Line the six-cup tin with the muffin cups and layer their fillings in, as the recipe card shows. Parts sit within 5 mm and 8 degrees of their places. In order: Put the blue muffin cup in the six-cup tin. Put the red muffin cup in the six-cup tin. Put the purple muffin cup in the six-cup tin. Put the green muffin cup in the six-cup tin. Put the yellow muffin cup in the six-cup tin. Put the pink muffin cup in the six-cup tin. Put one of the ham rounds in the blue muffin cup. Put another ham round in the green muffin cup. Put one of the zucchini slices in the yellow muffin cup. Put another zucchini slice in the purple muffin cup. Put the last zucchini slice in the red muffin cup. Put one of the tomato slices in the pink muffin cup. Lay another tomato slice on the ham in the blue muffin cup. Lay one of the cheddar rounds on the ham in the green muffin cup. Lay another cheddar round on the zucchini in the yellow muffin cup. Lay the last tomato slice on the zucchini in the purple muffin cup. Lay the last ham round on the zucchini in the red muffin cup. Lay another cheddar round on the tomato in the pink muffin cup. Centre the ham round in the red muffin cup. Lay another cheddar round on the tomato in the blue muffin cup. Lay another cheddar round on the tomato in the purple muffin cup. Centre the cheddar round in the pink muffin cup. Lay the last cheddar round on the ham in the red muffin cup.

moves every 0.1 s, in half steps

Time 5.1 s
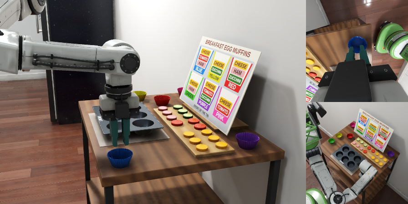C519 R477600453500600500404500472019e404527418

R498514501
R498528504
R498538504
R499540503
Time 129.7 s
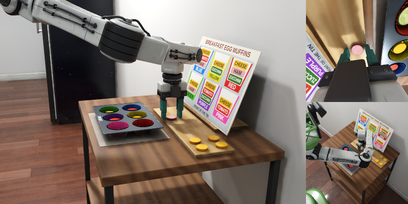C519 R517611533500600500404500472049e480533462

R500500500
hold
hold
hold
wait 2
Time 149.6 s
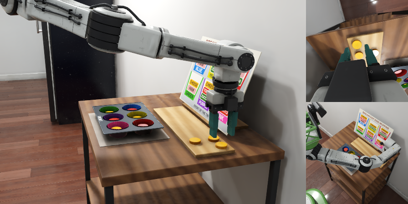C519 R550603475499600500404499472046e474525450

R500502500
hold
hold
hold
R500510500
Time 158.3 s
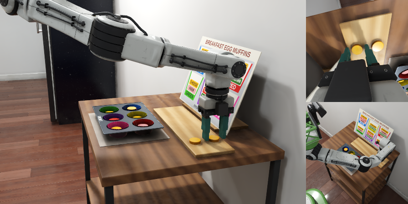C519 R547611487500600500404500473046e474530453

R500502500501500497500
hold
R497498499500500500485
R500498500
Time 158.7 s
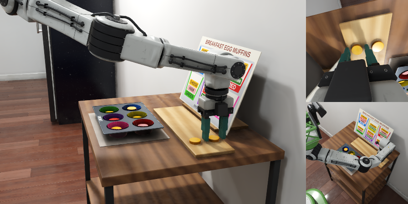C519 R546611487500600500404500472046e474531453

hold
R500500500
hold
hold
R500494500
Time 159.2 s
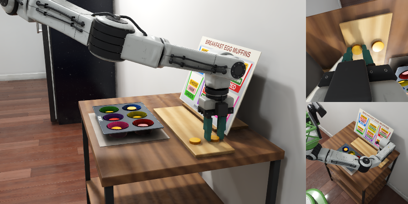C519 R547611487500600500404500472033e474531453

R500482500
R490464503
R475448512
R451448523
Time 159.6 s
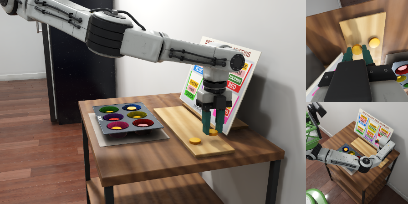C519 R544604488500600500404500472033e473527450

R425464534
R406480542
R401492545
R399498546
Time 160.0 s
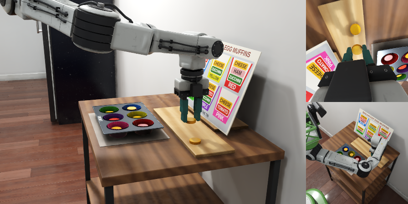C519 R526599496501600500404501472033e466524441

R399500546
R399500546e476508482
R399500546e478514485
R399500546e483514491
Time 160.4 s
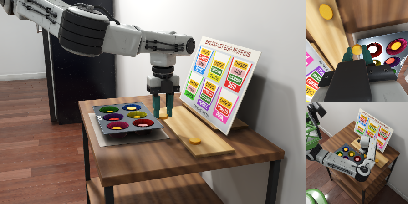C519 R505599505501600500404501472033e460525437

R399500546e488514495
R402500546
R401500545
R403502544
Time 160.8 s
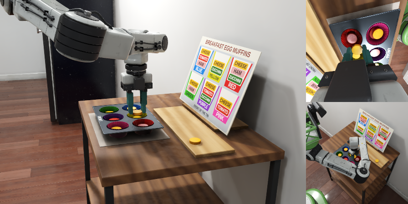C519 R484599515501600500404501473033e459528437

R409506542
R423514535e507532517
R443522525e502536515
R465526515
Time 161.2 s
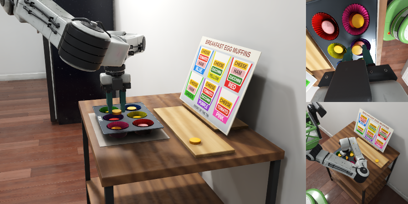C519 R468602522501600500404501473033e460534440

R483524507
R497516502
hold
hold
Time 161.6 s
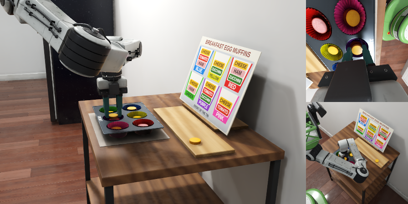C519 R466606523500600500404500472033e460536441

hold
hold
R500500500500500500513
hold
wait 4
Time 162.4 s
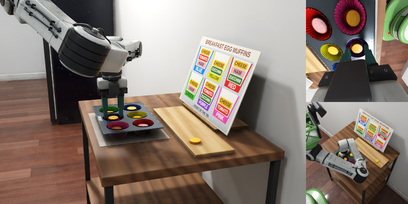C519 R466606523500600500404500472046e460536441

R500496500500500500460
R499490498500500500460
R501482493500500500460
R507478471
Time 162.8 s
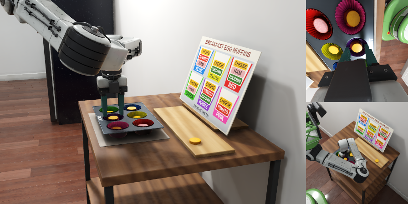C519 R466604522500600500404500472046e460535440

R513480449
R516488436500500500462
R516498431e440468451
R514506439e444482463
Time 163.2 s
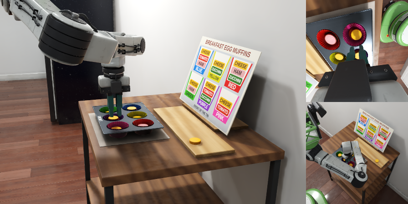C519 R469601510500600500404500472011e450527431

R511512455
R507514475
R504514486
R500516496
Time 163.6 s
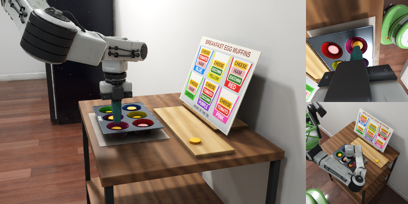C519 R471604503500600500404500472000e444526427

R500518500
R500520500
R500518500
R500514500
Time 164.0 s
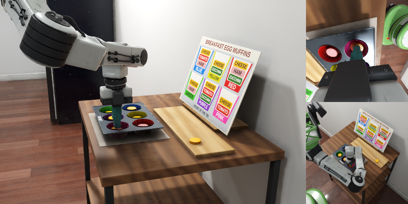C519 R471608503500600500404500472000e444529428

R500508500
R500504500
hold
R503500501
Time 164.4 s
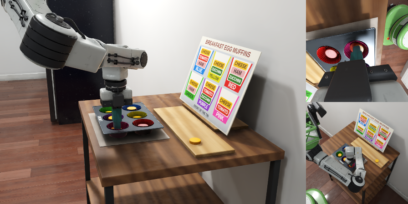C519 R471609503500600500404500472000e444529428

R505500502
R505500502
R505500502
hold
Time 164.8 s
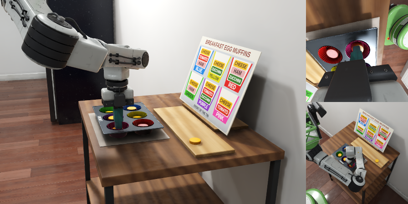C519 R472609503500600500404500472000e445529428

hold
R500496500
R500492500
R500484500
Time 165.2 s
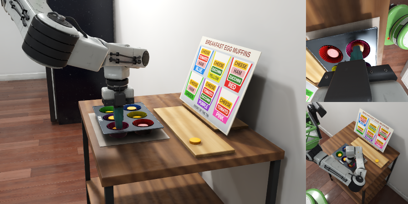C519 R472608503500600500404500472000e445529428

R500478500
R500478500
R500484500
R500492500
